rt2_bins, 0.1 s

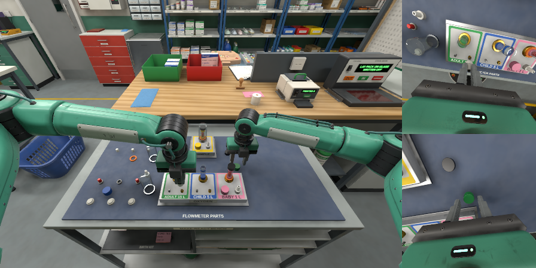R 563 -155 50, -1 0 -100, -1 -100 0, 42. L 434 70 118, 1 1 -100, 0 -100 -1, 10. Base. Head 0 41. Camera 140 -1 577, 75 0 -66, 0 -100 0

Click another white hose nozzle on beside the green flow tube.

0 128 128 128 128 128 128 158 128 128 125 128 128 128 255 128 128 128 128 128
